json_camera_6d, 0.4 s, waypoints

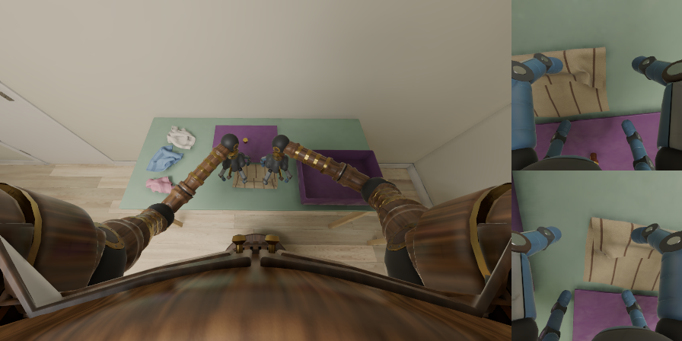R 112 12 1019, 0 47 88, -79 -54 28, 148, tips 0 -85 179, 83 0 179, 0 83 179, -84 0 179. L -118 4 1023, 0 46 89, -80 54 -28, 151, tips 0 85 179, 82 0 179, 0 -86 179, -83 0 179. Base. Head 0 62. Camera 1786, 0 -47 -89
{"right": {"position": [0.112, 0.012, 1.019], "rotation": [-0.613, 0.696, -0.373, -0.790, -0.543, 0.285], "gripper": 0.148, "thumb": [0.000, -0.085, 0.179], "index": [0.083, 0.000, 0.179], "middle": [0.000, 0.083, 0.179], "ring": [-0.084, 0.000, 0.179]}, "left": {"position": [-0.118, 0.004, 1.023], "rotation": [0.605, 0.706, -0.368, -0.796, 0.535, -0.283], "gripper": 0.151, "thumb": [0.000, 0.085, 0.179], "index": [0.082, 0.000, 0.179], "middle": [0.000, -0.086, 0.179], "ring": [-0.083, 0.000, 0.179]}, "base": [0.000, 0.000, 0.000], "head": [0.000, 1.083]}

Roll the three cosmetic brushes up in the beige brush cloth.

{"right": {"position": [0.110, 0.005, 1.030], "rotation": [-0.634, 0.684, -0.362, -0.774, -0.560, 0.297], "gripper": 0.134, "thumb": [0.000, -0.077, 0.179], "index": [0.074, 0.000, 0.179], "middle": [0.000, 0.074, 0.179], "ring": [-0.074, 0.000, 0.179]}, "left": {"position": [-0.116, -0.003, 1.034], "rotation": [0.626, 0.688, -0.367, -0.780, 0.555, -0.290], "gripper": 0.137, "thumb": [0.000, 0.077, 0.179], "index": [0.074, 0.000, 0.179], "middle": [0.000, -0.076, 0.179], "ring": [-0.074, 0.000, 0.179]}, "base": [0.000, 0.000, 0.000], "head": [0.002, 1.083]}
